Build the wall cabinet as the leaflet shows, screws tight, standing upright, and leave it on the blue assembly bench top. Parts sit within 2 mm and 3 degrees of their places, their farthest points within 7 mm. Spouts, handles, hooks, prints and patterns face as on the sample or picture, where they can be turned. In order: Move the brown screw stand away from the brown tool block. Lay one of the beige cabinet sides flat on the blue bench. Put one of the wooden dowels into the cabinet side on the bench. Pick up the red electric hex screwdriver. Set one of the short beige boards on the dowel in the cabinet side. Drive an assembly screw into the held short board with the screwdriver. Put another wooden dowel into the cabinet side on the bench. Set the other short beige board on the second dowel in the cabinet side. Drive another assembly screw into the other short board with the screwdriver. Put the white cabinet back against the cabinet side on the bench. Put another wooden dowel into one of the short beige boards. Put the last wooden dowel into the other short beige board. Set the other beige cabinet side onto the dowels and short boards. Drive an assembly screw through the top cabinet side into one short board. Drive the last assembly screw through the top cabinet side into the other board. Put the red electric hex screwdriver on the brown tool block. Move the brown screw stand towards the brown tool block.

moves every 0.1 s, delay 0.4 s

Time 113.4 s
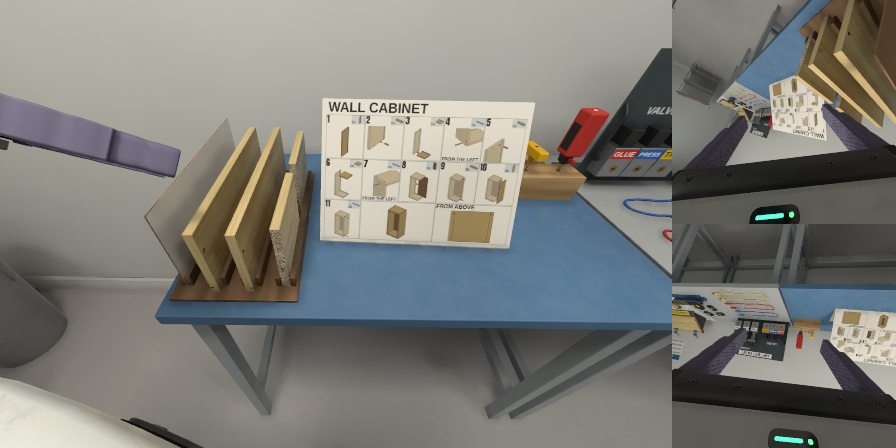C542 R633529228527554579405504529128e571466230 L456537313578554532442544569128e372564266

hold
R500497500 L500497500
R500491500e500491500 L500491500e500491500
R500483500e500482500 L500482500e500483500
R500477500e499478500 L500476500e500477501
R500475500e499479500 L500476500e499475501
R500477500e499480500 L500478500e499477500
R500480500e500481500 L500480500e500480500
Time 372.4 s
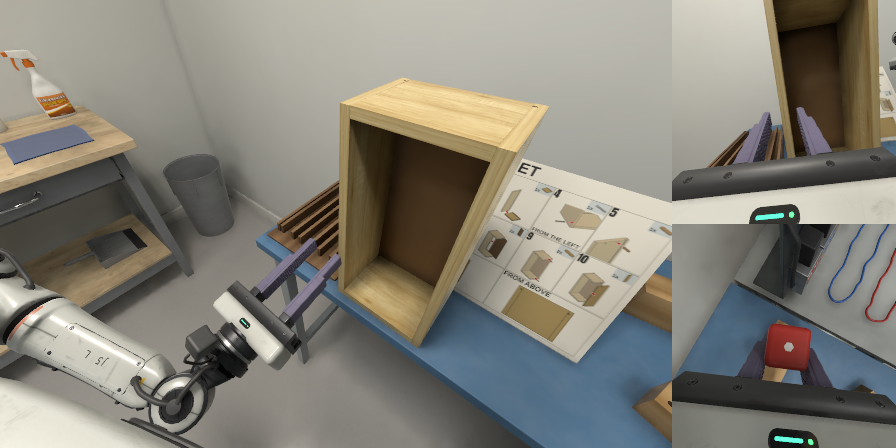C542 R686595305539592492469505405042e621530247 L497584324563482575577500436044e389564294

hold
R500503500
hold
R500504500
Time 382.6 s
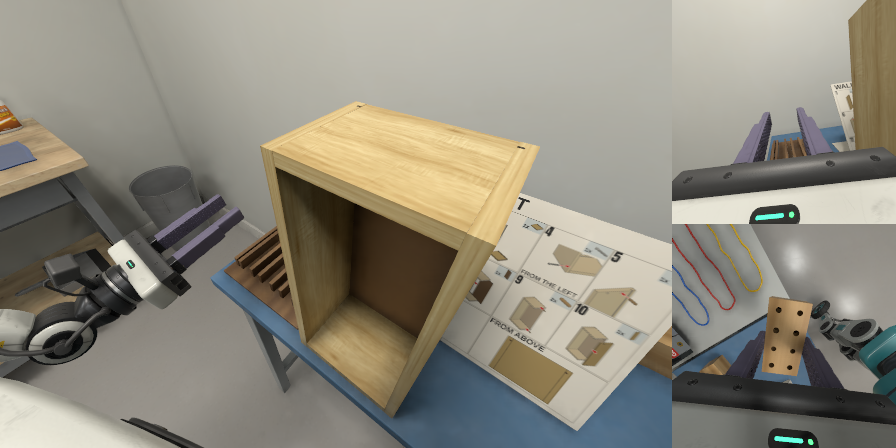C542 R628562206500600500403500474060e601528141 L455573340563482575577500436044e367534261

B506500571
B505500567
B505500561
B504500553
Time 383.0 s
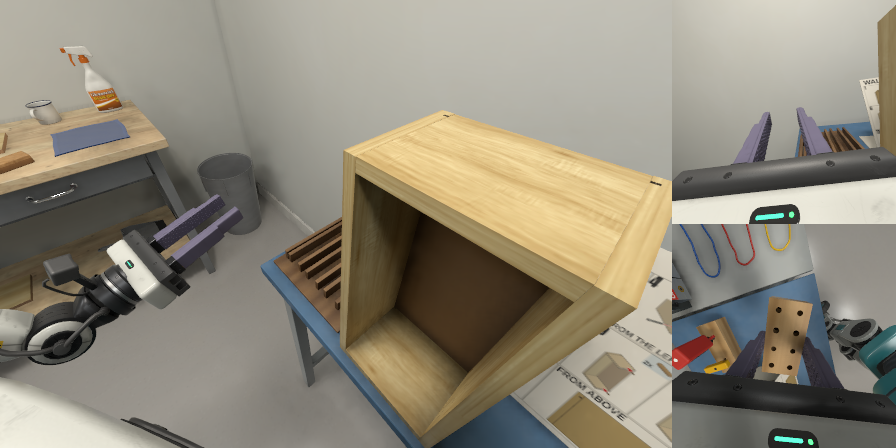C542 R628562206500600500403500474060e601528141 L455573340563482575577500436044e367534261

B503501542
R500500499 B503500530
L500500500 B502500517
R501499498 L502500500
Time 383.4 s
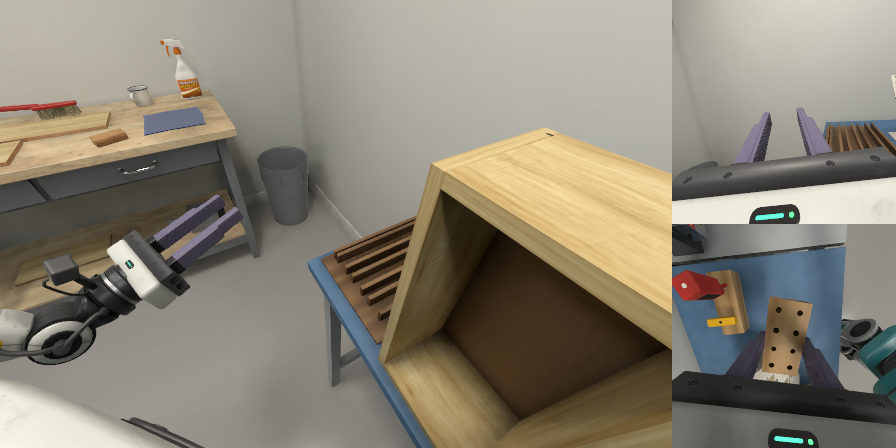C542 R628562206500600500403500474060e602528141 L455573340563482575577500436044e367534261

R500499498
hold
hold
hold
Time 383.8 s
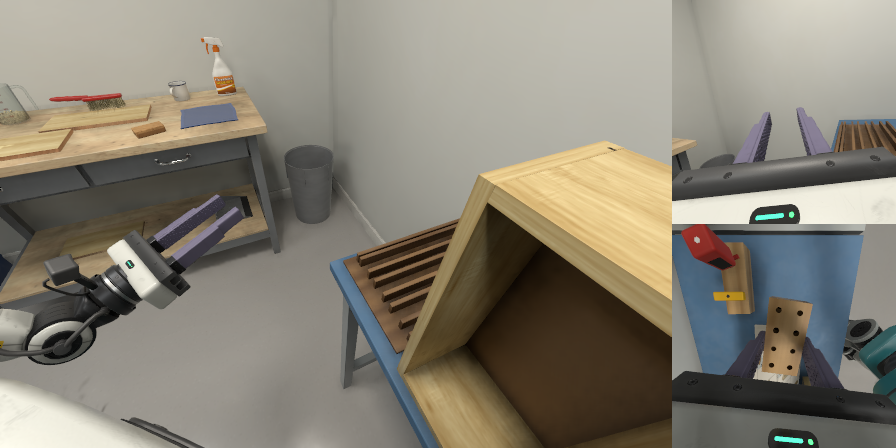C542 R628562206500600500404500474060e603528143 L455573340563482575577500436044e366534258

R505488500501500500500e500490502
R512476501e500479504
R523469502503500499500e501473508
R535468503504500499500e501468511
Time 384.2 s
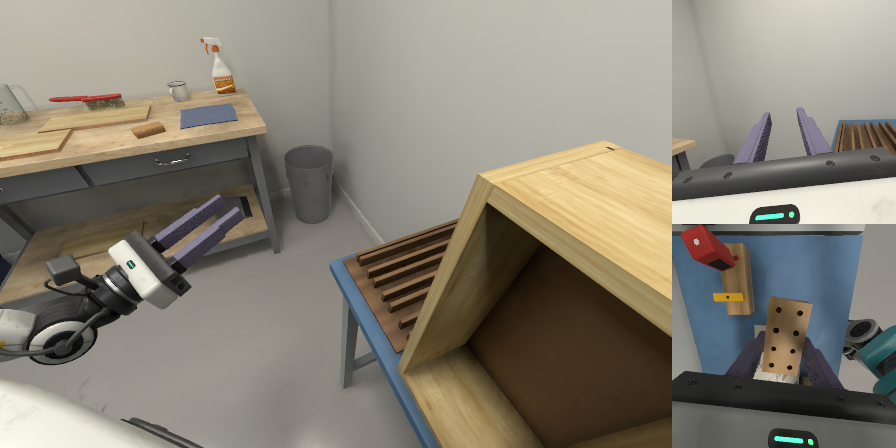C542 R628562206500600500403500474060e603528143 L455573340563482575577500436044e366534258

R548478503504500499500e500462515
R557492504503500499500e502462520
R561502504502500499500e506465526
R562508503501500498500e514476531
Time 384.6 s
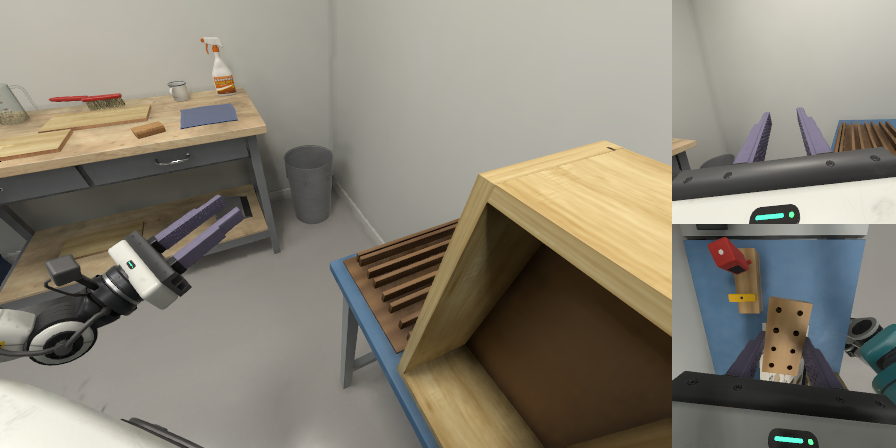C542 R636551206500600504404501474060e603521145 L455573340563482575577500436044e366534258

R560513502e524495532
R556520503e530509531
R547531502499501499500
R538542501498501499500
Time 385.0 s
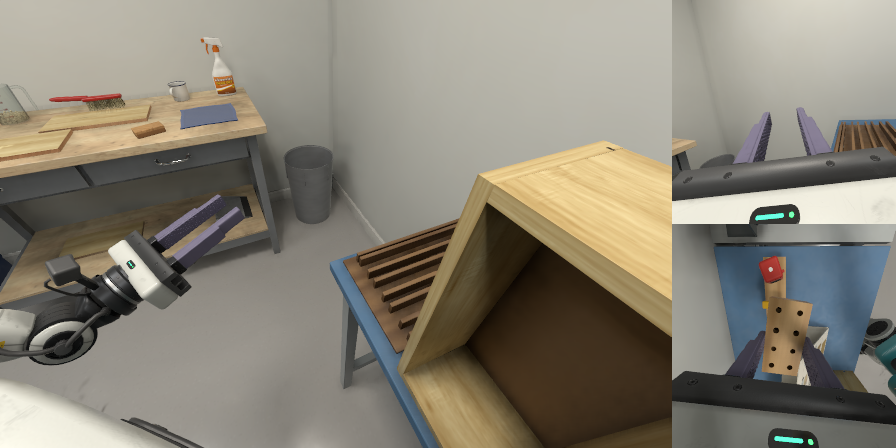C542 R661548208499600508404501474060e605505155 L455573340563482575577500436044e366534258

R529550501497500499500
R523556500
R520560500498500500500
R519560500497500500500
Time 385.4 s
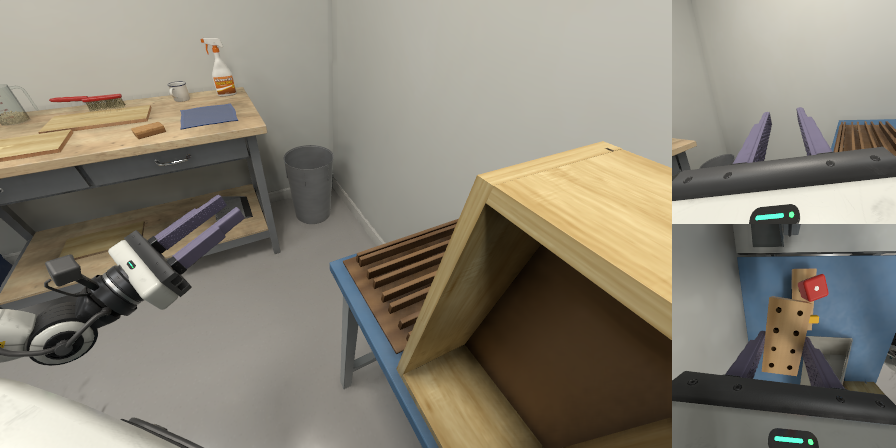C542 R683560209500600507403502474060e617507169 L455573340563482575577500436044e366534259

R517558500
R516555501498500499500
R513551501498500499500
R510547501498500500500
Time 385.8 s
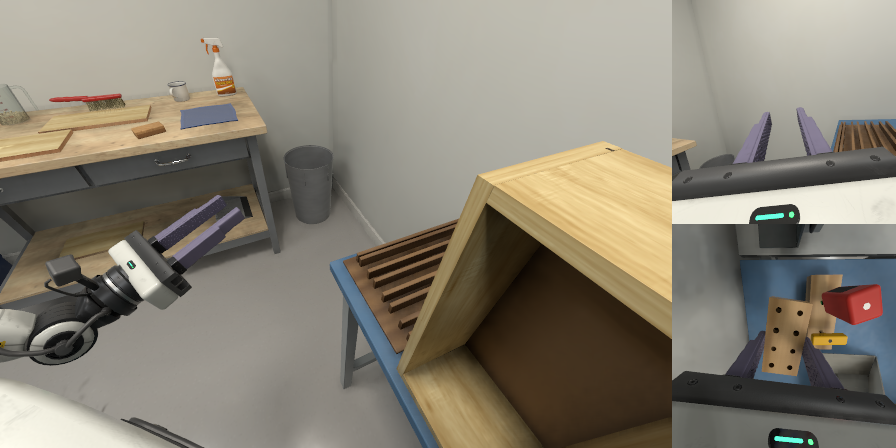C542 R694585209500600504403501474060e625518175 L455573340563482575576500436044e366534259

R507540500
R504533500
R503520500
R501511501500500500524
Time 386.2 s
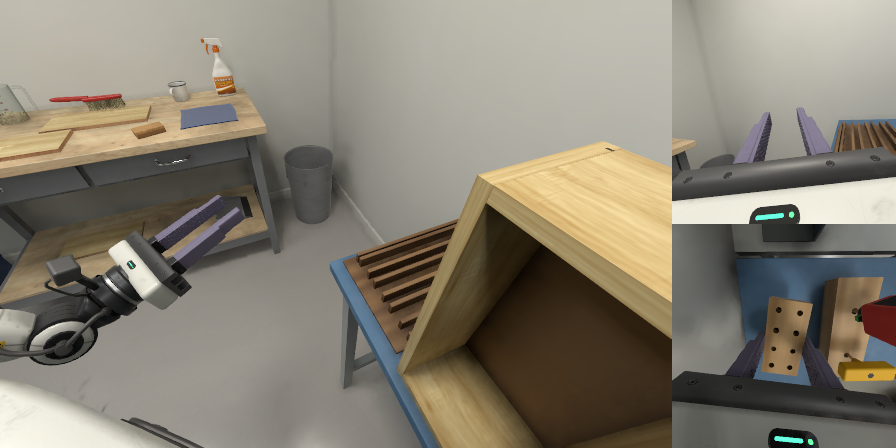C542 R700609209500600501403500474060e630532181 L455573340563482575577500436044e366534259

R500504501
R499501500
hold
hold
